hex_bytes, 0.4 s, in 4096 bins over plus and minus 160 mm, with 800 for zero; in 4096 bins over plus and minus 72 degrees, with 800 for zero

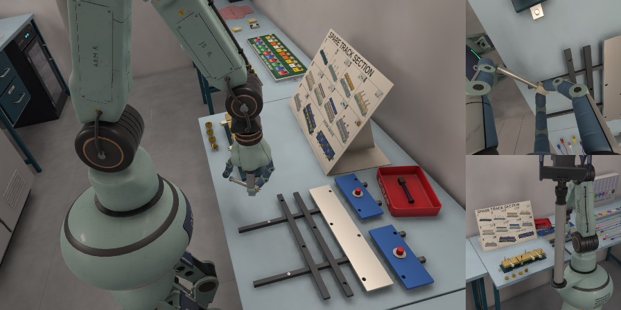R -20 573 567, 0 100 -1, 80 0 -60, 61, tips 0 -90 143, 12 1 143, -12 1 144. Base. Camera 677, -8 63 77, 99 13 0

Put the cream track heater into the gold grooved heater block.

A2862378080B7F32F4ADE800800800800800800800800800800800800
